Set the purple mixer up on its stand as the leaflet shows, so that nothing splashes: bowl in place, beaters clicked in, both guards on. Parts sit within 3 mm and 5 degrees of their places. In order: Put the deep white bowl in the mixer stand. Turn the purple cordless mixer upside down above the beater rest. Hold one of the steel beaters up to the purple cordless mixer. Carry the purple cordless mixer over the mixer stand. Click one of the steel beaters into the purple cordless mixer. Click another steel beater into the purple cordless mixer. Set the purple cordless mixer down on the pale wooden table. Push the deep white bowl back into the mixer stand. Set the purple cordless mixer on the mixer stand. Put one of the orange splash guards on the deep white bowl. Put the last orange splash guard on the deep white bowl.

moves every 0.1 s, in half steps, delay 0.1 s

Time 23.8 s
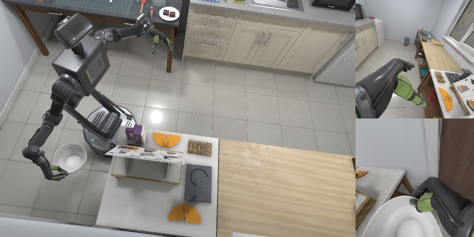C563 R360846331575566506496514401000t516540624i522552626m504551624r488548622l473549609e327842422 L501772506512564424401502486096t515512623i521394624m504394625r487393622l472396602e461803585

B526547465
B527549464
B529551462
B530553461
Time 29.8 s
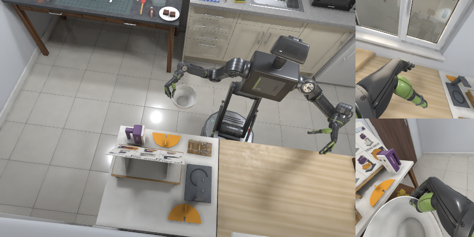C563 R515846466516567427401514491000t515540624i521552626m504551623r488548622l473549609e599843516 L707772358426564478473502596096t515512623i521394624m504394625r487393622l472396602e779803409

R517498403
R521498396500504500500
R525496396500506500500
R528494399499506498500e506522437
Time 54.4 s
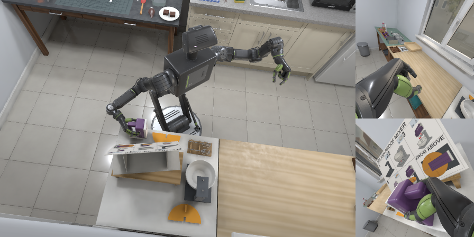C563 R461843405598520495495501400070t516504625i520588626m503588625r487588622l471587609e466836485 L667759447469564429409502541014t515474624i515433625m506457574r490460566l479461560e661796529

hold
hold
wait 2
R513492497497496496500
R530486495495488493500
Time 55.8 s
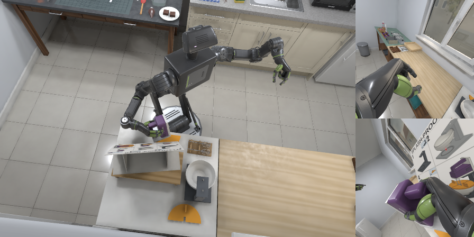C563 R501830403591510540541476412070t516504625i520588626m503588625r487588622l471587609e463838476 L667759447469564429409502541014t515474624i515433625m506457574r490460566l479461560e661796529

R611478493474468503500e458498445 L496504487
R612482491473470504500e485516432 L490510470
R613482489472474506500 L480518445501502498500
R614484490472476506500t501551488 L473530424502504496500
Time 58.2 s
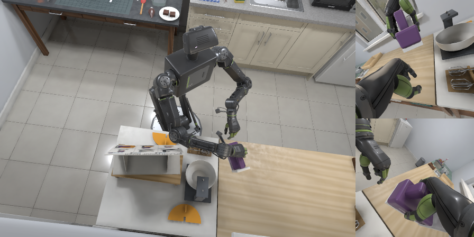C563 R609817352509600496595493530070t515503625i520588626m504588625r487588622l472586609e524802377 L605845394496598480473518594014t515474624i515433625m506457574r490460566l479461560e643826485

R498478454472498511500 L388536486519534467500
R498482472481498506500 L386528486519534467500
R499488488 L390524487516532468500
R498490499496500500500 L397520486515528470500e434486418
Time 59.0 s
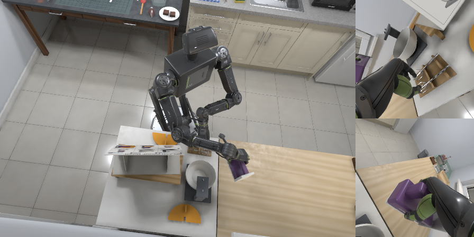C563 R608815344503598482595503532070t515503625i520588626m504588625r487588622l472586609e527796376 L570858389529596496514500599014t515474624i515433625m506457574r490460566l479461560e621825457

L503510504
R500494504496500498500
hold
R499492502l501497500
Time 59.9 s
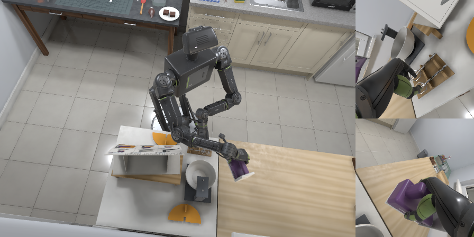C563 R609814344504598481595502532070t515503624i521588626m504588625r487588622l472586609e526796376 L570860389528596496514500599014t515474624i515433625m506457574r490460566l479461560e621825458

R500492509 L499496506
L498494508
R501492507
R502494505
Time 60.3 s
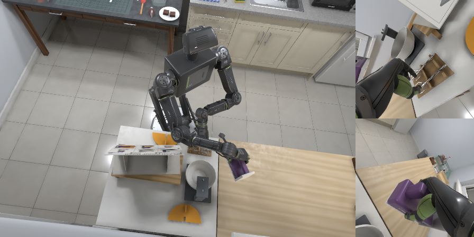C563 R609814344504598481595502532070t515503624i521588626m504588625r487589622l472586609e526797376 L570859390528596496514500599014t515474624i515433625m506457574r490460566l479461560e621825458

hold
hold
L501502503
L501510503499500502500
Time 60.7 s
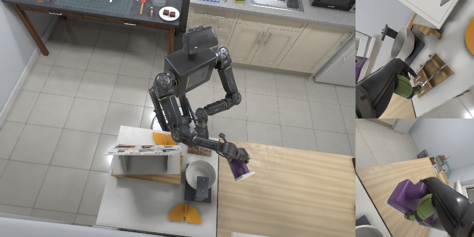C563 R609814344504598481595502532070t515504624i521588626m504588625r487589622l472586609e527797376 L570860390528596496514500599014t515474624i515433625m506457574r490460566l479461560e621825458

L504520504499498502500
Rt500551488l500496501 L506530505498498504500
L507534504
L505532503497498501500
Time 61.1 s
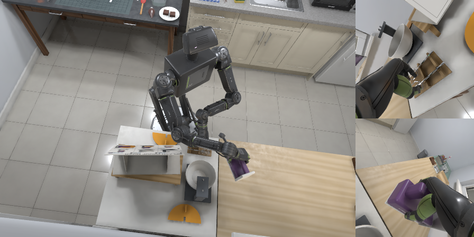C563 R609814344504598481595502532070t515504624i521588626m504588625r487589622l472586609e527797376 L571866390527596496513501599014t515474624i515433625m506457574r490460566l479461560e622828461

L505524503497498501500
L505516503
L504508502
hold
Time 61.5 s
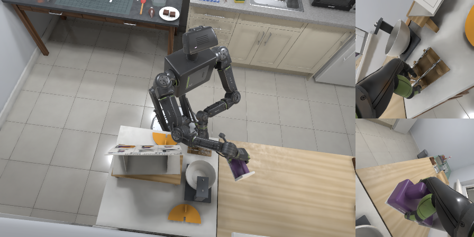C563 R609814344504598481595502532070t515504624i521588626m504588625r487588622l472586609e527797376 L572870390526596495512502599014t515474624i515433625m506457574r490460566l479461560e622829463

hold
Lt500499500
Lt500495500i500504500
hold
Lt500496500
Lt500496500i500504500
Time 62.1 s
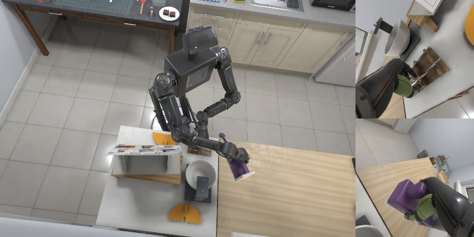C563 R609814344504598481595502532070t515504624i521588626m504588625r487588622l472586609e527797376 L572870390526596495512502599008t515470624i515436625m506457574r490460566l479461560e622829463

Li500504500
Lt500496500i500504500
Lt499496500i500504500
Lt500496500i501504500
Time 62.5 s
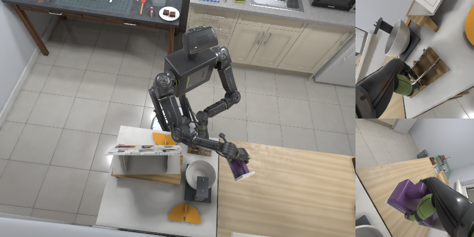C563 R609814344504598481595502532070t515504624i521588626m504588625r487588622l472586609e527797376 L572870390526596495512502599003t515466624i516440625m506457574r490460566l479461560e622829463

Lt500501500i501504500
Rt501551488l501497500 Lt501493498i501506498r500500499
Lm500500498r500500498l500500498
Lt501490498i501506498m500500497r500500497
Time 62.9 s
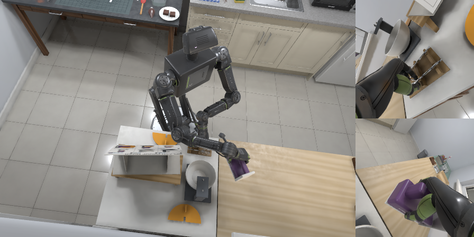C563 R609814344504598481595502532070t515504624i521588626m504588625r487588622l472586609e527797376 L572870390526596495512502599000t515465624i516443625m506457574r490460566l479461559e622829463

Rl500496501 Lt501492498l500500498
Li501506498m500500498
Li501507498l500500499
Lm500500499r500499499
L499498502t501491497i501508497m500500499
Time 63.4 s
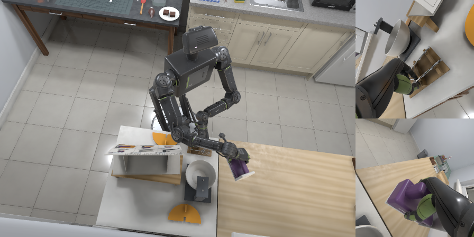C563 R609814344504598481595502532070t515504625i521588626m504588625r487588622l472586609e527796376 L572870390526596495513502599000t515463624i516442625m506456571r490460563l479461557e622829463

L499492502
L499482502500502500500
L498474504t501490497i501510497m500500498r500500499l500499499e507486490
L500472504t501489496i501511496r500500498l500499498
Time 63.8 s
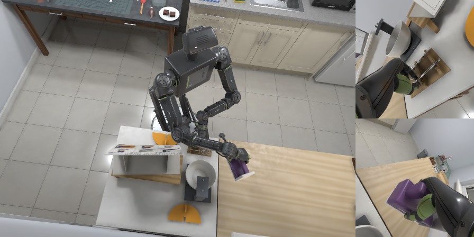C563 R609814344504598481595502532070t515504625i521588626m504588625r487588622l472586609e527796376 L572867390526596495513502599000t515463624i516442625m506456570r490459562l479460556e622828462

L501478503t501488496i502512496
Lt501486495i502513495m500500499
Lt502485495i503514495m500500499r500500499
Lt502484494i503515494m500500498
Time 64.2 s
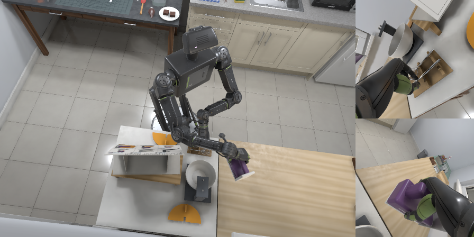C563 R609814344504598481595502532070t515504625i521588626m504588625r487588622l472586609e526796376 L572865390526596495513502599000t515463624i516443625m506456568r490459560l478460555e623827461

Lt503483494i503517494r500499499l500500499
Lt503482493i502518493
hold
Lt503480492i503519491m500500499r499500499l501500499
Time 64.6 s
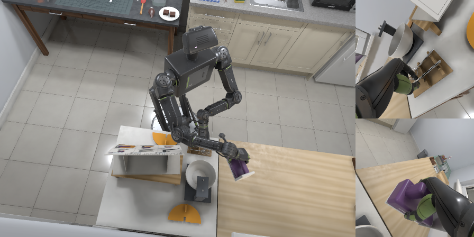C563 R609814344504598481595502532070t515504625i521588626m504588625r487588622l472586609e526796376 L572865390526596495513502599000t515462624i516444625m506456567r490458560l478460554e623827461

Lt503479492i504520491r499500498
R504492506 L501494503500498504500t503478491i502521490m500499498l500499499
R512494513 L506492501500498509500t506478491i500521490l500499499
R524494523 L514488498498494517500t508476490r500499499
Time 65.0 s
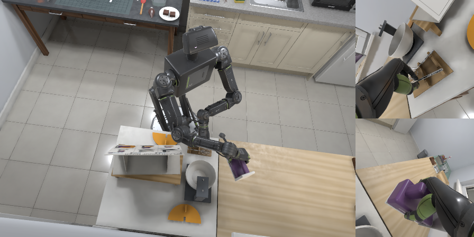C563 R610814345504598481595502532070t515504625i521588626m504588625r487588622l472586609e527796376 L572864390523597495512502599000t513462624i518445625m506455565r490458558l478459553e624827462

R539494533499500502500 L524482496496492527500t508475489i503522489m500500499r500499499
R547494539 L533476492496490534500t507476490i503521491l500500499
R549494540 L538476490496488538500t505485494i501513495m500500498r500499498
R539494533 L542476488495486540500t504487496i502510497
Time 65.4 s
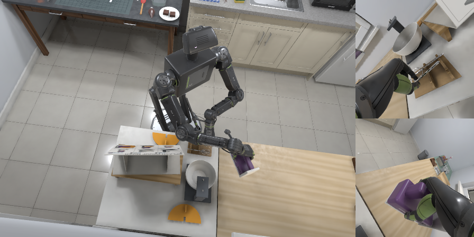C563 R619815352503598482595503532070t515504625i521588626m504588625r487588622l472586609e534795379 L578860388501600493504507600000t516462624i516444625m506455564r490457557l478459552e630828469

R527492522 L544478484495486542500t503488496i502511496
R513494513 L548480479496486543500
L554484478496486543500t501488496
L556484477495486545500
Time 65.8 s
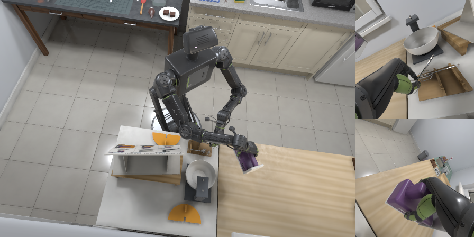C563 R623815355503598481595503532070t515504625i521588626m504588625r487588622l472586609e537794381 L588856383471595488490509599000t517462624i516443626m506455563r490457556l478459551e636829477

L556488477495486545500
L554492478496486543500e518496522
L553494479495486540500e513496518
L550496480495486540500e508500515
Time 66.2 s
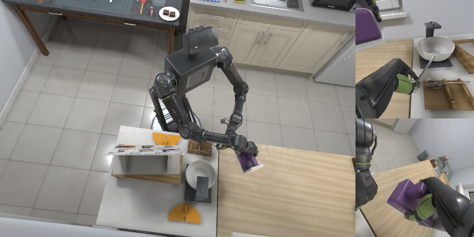C563 R623815355503598481595503532070t515504625i521588626m504588625r487588622l472586609e537794381 L599854377444580481477507597000t517462624i516443626m506455563r490457556l478459551e639828482

L547498483495486542500
L543500486496486543500
L542502488496484543500
L536504491495484540500
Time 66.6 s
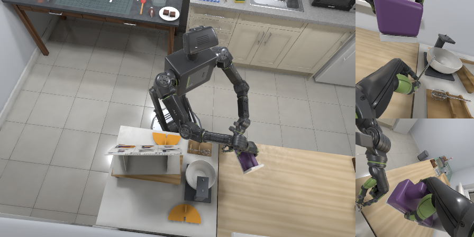C563 R623815355503598481595503532070t515504625i521588626m504588625r487588622l472586609e537795381 L609854373424559471465501594000t517462624i516443626m506455563r490457556l478459551e639830485

L530508493496486538500
L521510493495490533500
L513514496497494523500
L504516500498496513500
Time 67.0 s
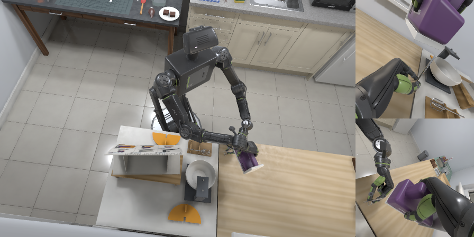C563 R623815355503598481595503532070t515504625i521588626m504588625r487588622l472586609e537795381 L614856372415538463458494590000t517462624i516443626m506455563r490457556l478459551e634834486

L501512503
L498508504499498502500
L497500501
hold
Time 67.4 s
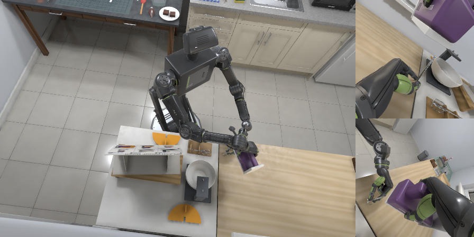C563 R623815355503598481595503532070t515504625i521588626m504588625r487588622l472586609e537795381 L615858372415536461456494590000t517462624i516443626m506455563r490457556l478459551e632835486

hold
hold
Lt500488496i502513495
hold
R495492502m501484498r500493500l501497500 L496496503
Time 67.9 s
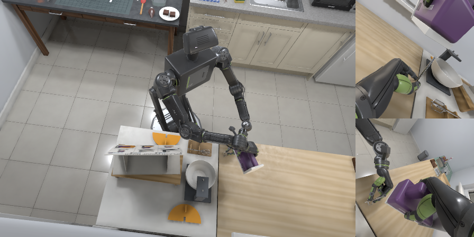C563 R623815355503598481595503532070t515504625i521588626m504588625r487588622l472586609e537795381 L615858372415536461456494590000t516462624i516444625m506455563r490457556l478459551e632835486

L495496502
R496494500
hold
hold
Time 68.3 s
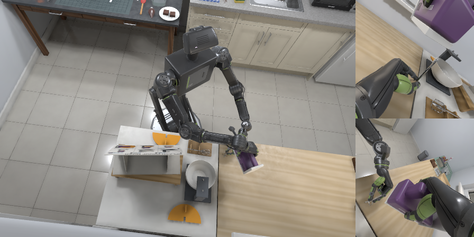C563 R623815354503598481595503532070t515504625i521588626m505588626r487589622l472586609e537795381 L614858371415536461456494590000t515462624i516444625m506455563r490457556l478459551e632835486

hold
R495496506496502498500 L499498502501502498500
R492498512497502496500 L497500501502502496500
R487506516497500496500 L497502501504502493500
R483512521497500496500 L495502502503502490500
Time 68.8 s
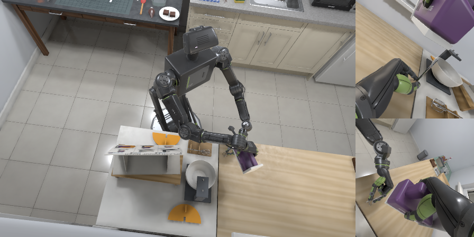C563 R622815356504598480595502531070t515504625i521588626m505588626r487589622l472586609e535798380 L614859371415538463457494590000t515462624i516444625m506455563r490457556l478459551e633835485

R481514524496500498500 L496502500500502491500
R480512526496500498500 L496502500500502491500
R482508527 L496502503502500492500
R486506529 L496500503
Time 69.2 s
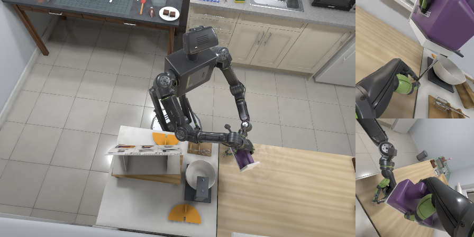C563 R619819360506598479595501531070t515504625i521588626m505588626r487589622l472586609e530804381 L614860371417544464458495591000t515462624i516444625m506455563r490457556l478459551e634834485

R489502526
R492502521 Lt503488496i502512496
R494500513
R496498507498500499500
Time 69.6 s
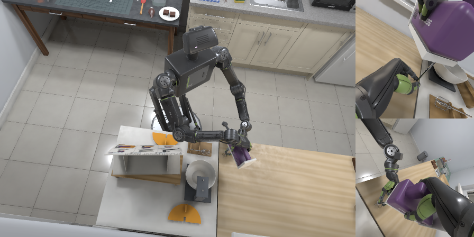C563 R617821365506598479595501531070t515504625i521588626m505588626r487589622l472586609e528807381 L614860371418545464458495591000t516462624i516444625m506455563r490457556l478459551e634834485

R498496504
hold
hold
hold
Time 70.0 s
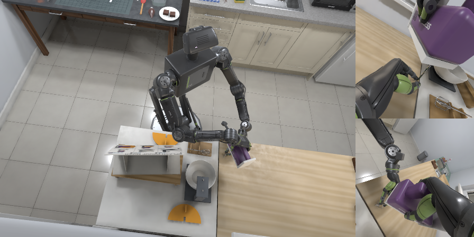C563 R617822365506598479595501531070t515504625i521588626m505588626r487589622l472586609e528807381 L614860371418545464458495591000t516462624i516444626m506455563r490457556l478459551e634834485

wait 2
R499496502
R497500501
R496504503
R496504503
R498502504
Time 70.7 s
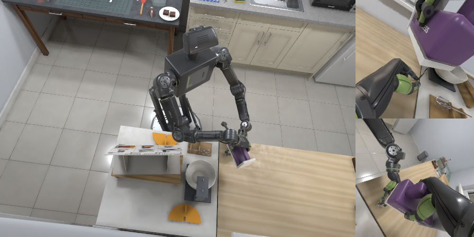C563 R617823365506598479595501531070t515504625i521588626m505588626r487589622l472586609e528808382 L614861371418545464458495591000t516462624i516444626m506455562r490457556l478459551e634834485

R499502502t502551488m500484497l500497501 Lt502486495i502513494
R499502502 Lt502484494i502516493
Lt503481492i504518492
Lt504478491i504520491
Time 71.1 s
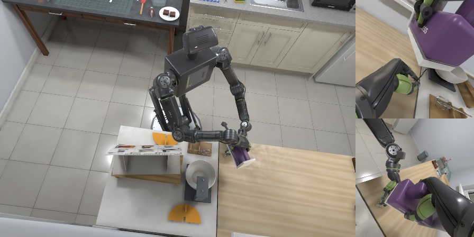C563 R617824365505598479595501531070t516504625i521588626m505588625r487588622l472586609e528808382 L614860372418545464458495591000t515461624i518445625m506455562r490457556l478459551e634834485

Lt504476489i503522489
Lt504475488i499524487
hold
R497502501 Lt505476489i504523488
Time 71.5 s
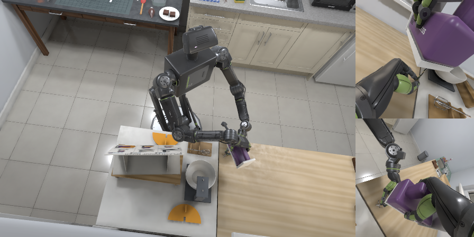C563 R617824365506598479595501531070t516504625i521588626m505588625r487588622l472586609e528808382 L613860371418544464458495591000t515460623i517446624m506455562r490457556l478459551e634834484

Li505523488
hold
hold
R497504501
R497506501
R497508501496500498500
R497510501
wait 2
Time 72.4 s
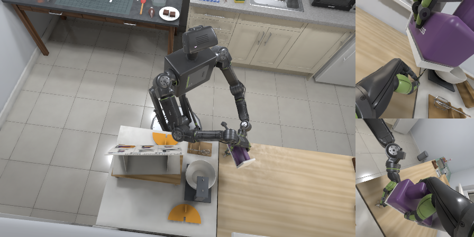C563 R617824365506597478595501531070t516504624i521588626m505588625r487588622l472586609e528808382 L613860371418544464458495591000t515460623i516446624m506455562r490457556l478459551e634834484

hold
hold
hold
L499498502500500500500
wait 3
Lt504485494i503514494
Lt501497499i501503499
Lt500502500i500498500
R497510501 Lt499504500i498497500
Lt500504500i499497500
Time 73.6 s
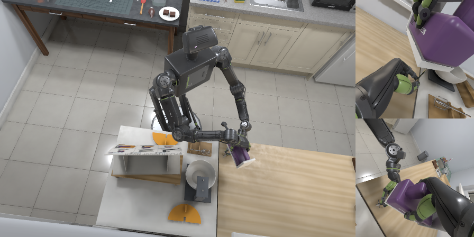C563 R617824366505597478595502531070t516503624i521588626m505588625r487588622l472585609e528808382 L613860371418544464458495591000t515462624i517444625m506455562r490457556l478459551e634834484

hold
Lt500502500m500500501r500501501l500500501
Lt500503500i499498500m500501505r500502503
L500500500i499497500m500501504r500503505l501502505
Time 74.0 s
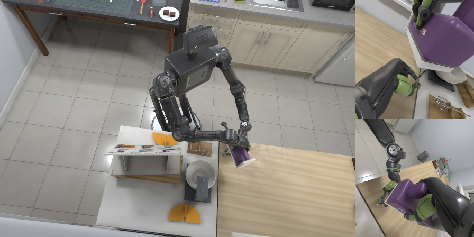C563 R617824366505598478595502531070t516503624i521588626m505588625r487588622l472585609e528808382 L613860371418544464458495591002t515465624i516441625m506456564r490458557l478459552e634834484

L502502501t500502501m500501507r500502506l501501503
L502504501m500500505l501502504
L499504502t500501501l501501503
L499504502i500499500m500499503r500500502
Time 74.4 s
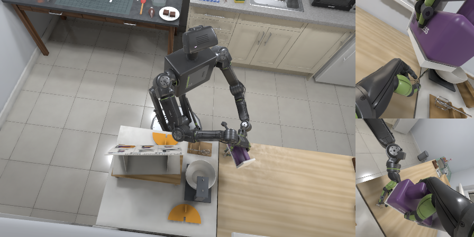C563 R617824366505598478595502531070t516503624i521588626m505588625r487588622l472585609e528808382 L614861372418544464458495591005t515468624i515439625m507457571r490460563l479461557e633834484

Lm500500502r500500502
Lm500500502r500500502l500500502
Lm500500502r500500502
hold
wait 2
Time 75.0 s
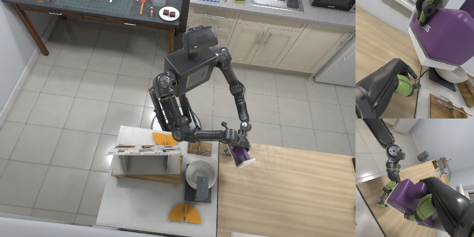C563 R617824366505598478595502531070t516503624i521588626m505588625r487588622l472585609e528808382 L614861372418544464458495591006t515468625i516438625m507456574r490460566l479461559e633834484

L498498499
hold
L500498500
hold
L500498500
Lt500495500i500502501
Lt500494500i500503501
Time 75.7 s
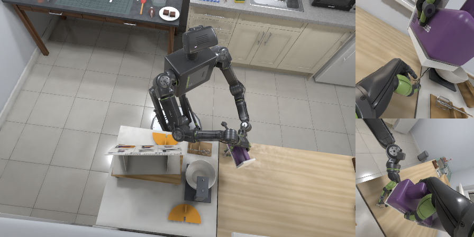C563 R617824366505598478595502531070t516503624i521588626m505588625r487588622l472585609e528808382 L614862371418544464458495591006t515468625i516438625m507456574r490460566l479461559e633834484

Lt500494499i500504500
Rt501551488r501493499l501498500 Lt501499499i501507499
Li501507500
Lt500498499i500503500
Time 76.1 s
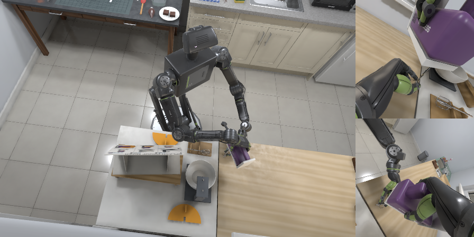C563 R617824366505597478595502531070t516503624i521588626m505588625r488588622l473585609e528808382 L614861371418544464458495591002t515466625i516442626m507456574r490460566l479461559e633834484

Lt500488497i501508497m500500499r500500499l500500499
R496510500 Lt502477492i503517491m500500497r500500497l501499498
Lt503469487i505525487l501499497
Lm500500497r500500497
